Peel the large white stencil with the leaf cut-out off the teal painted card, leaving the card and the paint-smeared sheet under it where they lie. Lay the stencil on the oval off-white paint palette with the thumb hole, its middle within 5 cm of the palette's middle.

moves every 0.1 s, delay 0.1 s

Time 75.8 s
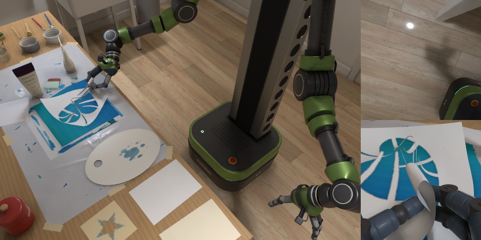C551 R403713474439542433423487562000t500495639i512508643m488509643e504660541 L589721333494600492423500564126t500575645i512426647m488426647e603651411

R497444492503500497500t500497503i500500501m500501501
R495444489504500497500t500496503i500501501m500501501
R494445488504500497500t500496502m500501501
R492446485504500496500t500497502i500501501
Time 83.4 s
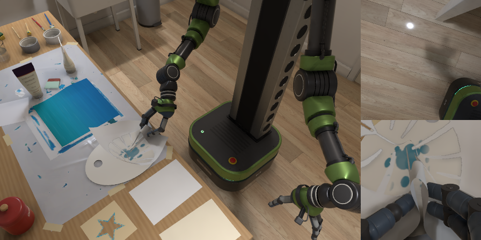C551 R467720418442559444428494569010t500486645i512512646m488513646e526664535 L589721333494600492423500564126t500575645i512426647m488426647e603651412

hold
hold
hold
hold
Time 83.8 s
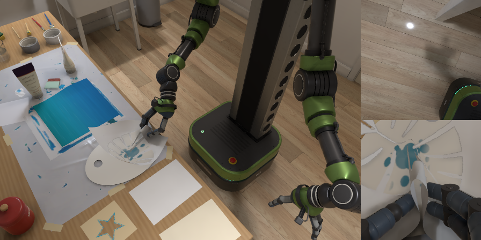C551 R467720418442559444428494569010t500486645i512511646m488513646e526663535 L589721333494600492423500564126t500575645i512426647m488426647e603651412

R500499502
hold
hold
R500499501
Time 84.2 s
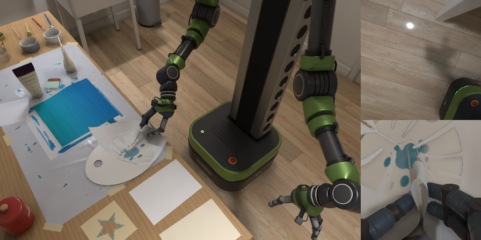C551 R467720418442559444428494569010t500486645i512511646m488513646e526664535 L589721333494600492423500564126t500575645i512426647m488426647e603651412

hold
hold
hold
Rt500496501i500505501m500505501
R500498501t500478504i500523504m500523504
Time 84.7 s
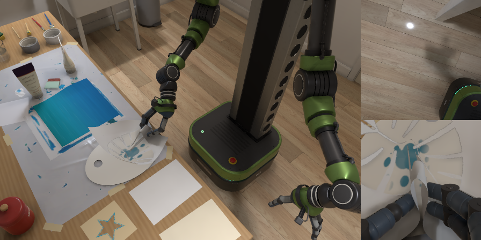C551 R467720418442559444428494569010t500486645i512512646m488513647e526664535 L589721333494600492423500564126t500575645i512426647m488426647e603651412

Rt500461503i500541503m500537503
R500498501t500460500i500545499m500539500
R500497501t500465495i500531497m500534496
R501495502t500482496i500517496m500519496
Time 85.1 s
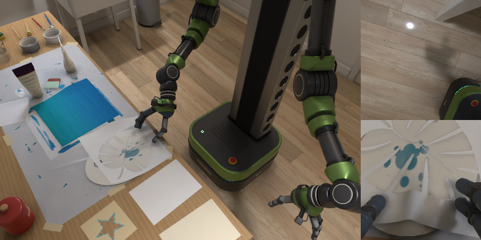C551 R467720418442559444428494569087t500447648i512552650m488550650e526664535 L589721333494600492423500564126t500575645i512426647m488426647e603651412

R502491503t500493498
R504484505m500502499
R508473509500500499500
R513463513t500501500
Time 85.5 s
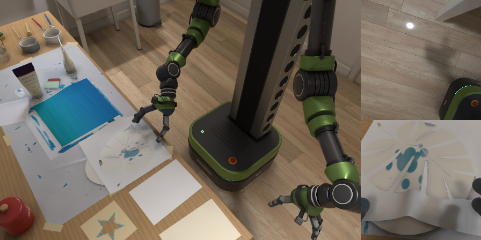C551 R468716419442559444428494569111t500435645i512563647m488563647e527664536 L589721333494600492423500564126t500575645i512426647m488426647e603651412

R516458516500501498500
R518457518
R519458519501501499500
R520460519501501499500
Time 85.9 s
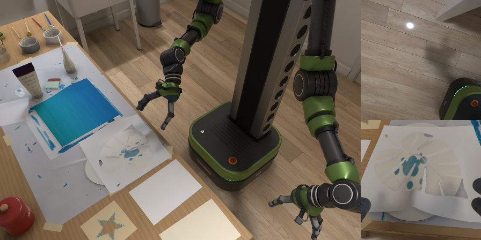C551 R474702424443560445428495569110t500436645i512563647m488563647e531664544 L589721333494600492423500564126t500575645i512426647m488426647e603651412

R518467518
R514475515500501499500
R509485509
hold
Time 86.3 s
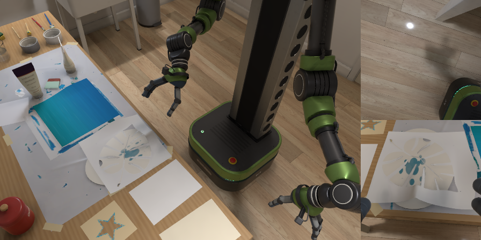C551 R479691430443562446429495570110t500436645i512563647m488563647e534664550 L589721333494600492423500564126t500575645i512426647m488426647e603651411

R501497502
hold
hold
hold
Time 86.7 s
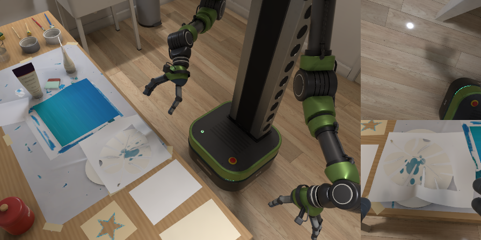C551 R480690430443562446429496570110t500436645i512563647m488563647e535664551 L589721333494600492423500564126t500575645i512426647m488426647e603651411

hold
hold
hold
hold
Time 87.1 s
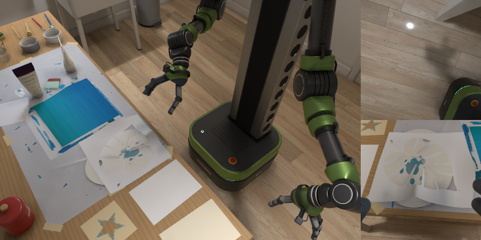C551 R480690430443562446429495570110t500436645i512563647m488563647e535664551 L589721333494600492423500564126t500575645i512426647m488426647e603651411

hold
hold
hold
hold
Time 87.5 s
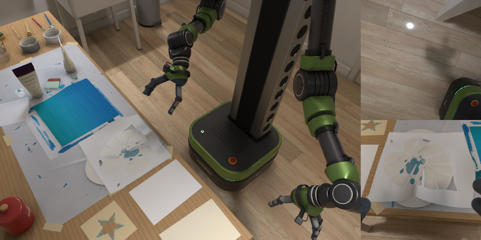C551 R480690430443562446429495570110t500436645i512563647m488563647e535664551 L589721333494600492423500564126t500575645i512426647m488426647e603651412

done
